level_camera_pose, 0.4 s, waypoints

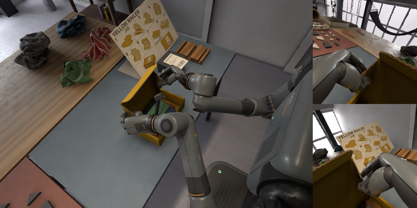R -39 621 526, -79 61 5, 4 -2 100, 10, tips 19 36 124, 25 67 128, 6 57 126, -13 54 120. L -162 623 366, -34 62 71, 91 2 41, 2, tips 19 -40 122, 25 -61 126, 6 -56 125, -13 -52 120. Base. Camera 794, -8 83 55, 100 10 0
R490655381421561505504498600010t500500500i500500500m500500500r500500500 L459656341466562571591502541002t500500500i500500500m500500500r500500500 B500500500

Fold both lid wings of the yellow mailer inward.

R492652385430570487490508599013t500498500i500503500m500502500r500503500 L464652340479570568593491537006t500503501i500497500m500498500r500497500
